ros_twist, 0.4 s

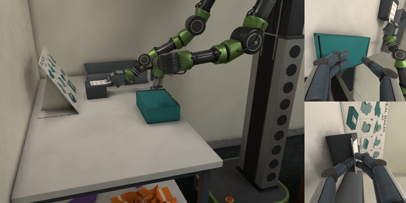R 730 -317 881, 99 0 -14, 14 -1 99, 0, tips 0 -7 144, 12 5 146, -12 6 146. L 583 62 975, 4 -60 -80, -2 -80 60, 29, tips 0 24 145, 12 -23 146, -12 -23 147. Base. Camera 933 1226 1375, -26 -89 -38, -96 28 0

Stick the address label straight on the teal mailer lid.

right_twist: {linear: {x: -0.032, y: 0.008, z: 0.118}, angular: {x: 0.00, y: 0.00, z: 0.00}}
right_gripper: {position: 0.000}
right_thumb: {thumb_x: 0.000, thumb_y: 0.000, thumb_z: 0.000}
right_index: {index_x: 0.000, index_y: 0.000, index_z: 0.000}
right_middle: {middle_x: 0.000, middle_y: 0.000, middle_z: 0.000}
left_twist: {linear: {x: -0.001, y: 0.000, z: 0.000}, angular: {x: 0.00, y: 0.00, z: 0.00}}
left_gripper: {position: 0.030}
left_thumb: {thumb_x: 0.000, thumb_y: 0.000, thumb_z: 0.000}
left_index: {index_x: 0.000, index_y: 0.000, index_z: 0.000}
left_middle: {middle_x: 0.000, middle_y: 0.000, middle_z: 0.000}
cmd_vel: {linear: {x: 0.000, y: 0.000}, angular: {z: 0.000}}
